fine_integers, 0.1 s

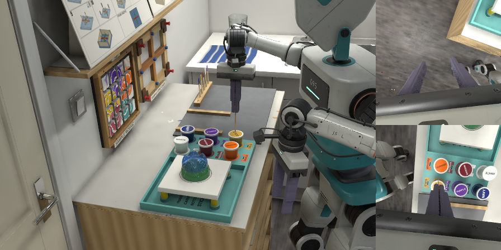R 368 -157 197, 5 8 -100, 89 -46 1, 1. L 383 359 177, 10 0 -100, 0 -100 0, 64. Base. Camera 758 1278 953, -13 -87 -48, -98 18 -6
36753,-15742,19684,-26424,-16112,-1283,94,38255,35897,17659,-31368,55,-1519,6426,0,0,0

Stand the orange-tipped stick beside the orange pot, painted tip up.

35988,-10047,18783,-26358,-16067,-1336,17,38259,35924,17623,-31385,57,-1520,6426,-1,-2,1
